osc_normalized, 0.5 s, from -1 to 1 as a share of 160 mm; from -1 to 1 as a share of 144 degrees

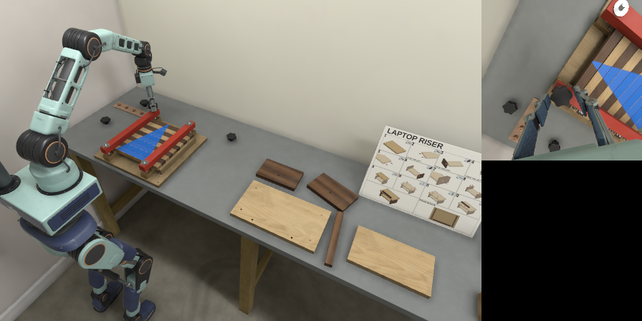R 621 104 129, 0 -1 -100, -66 -76 0, 57. Base. Camera -329 -909 991, 64 34 -68, 49 -87 2

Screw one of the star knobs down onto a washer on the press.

[-0.001, -0.004, -0.002, -0.002, 0.003, 0.434, 0.17, 0.000, 0.000, 0.000]
